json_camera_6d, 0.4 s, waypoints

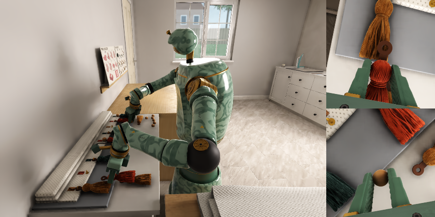R -221 84 1137, -26 81 52, 51 -34 79, 23. L -208 276 663, -32 88 35, -3 -38 93, 29. Base. Camera 1350, -1 -93 -37
{"right": {"position": [-0.221, 0.084, 1.137], "rotation": [-0.818, -0.474, 0.325, 0.512, -0.344, 0.787], "gripper": 0.023}, "left": {"position": [-0.208, 0.276, 0.663], "rotation": [-0.948, -0.285, -0.143, -0.026, -0.376, 0.926], "gripper": 0.029}, "base": [0.000, 0.000, 0.000]}

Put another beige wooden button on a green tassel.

{"right": {"position": [-0.301, 0.111, 1.072], "rotation": [-0.940, -0.338, -0.034, 0.103, -0.378, 0.920], "gripper": 0.000}, "left": {"position": [-0.278, 0.262, 0.700], "rotation": [-0.947, -0.287, -0.144, -0.029, -0.372, 0.928], "gripper": 0.000}, "base": [0.000, 0.000, 0.000]}
